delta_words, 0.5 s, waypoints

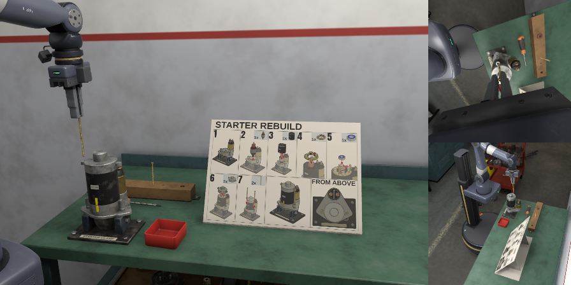R -347 170 907, 1 100 5, 19 -5 98, 8. Camera 495, -1 27 96, 100 2 0

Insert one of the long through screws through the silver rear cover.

R left 2 down 52 tipnear 1 cw 1 tipright 1 close 8
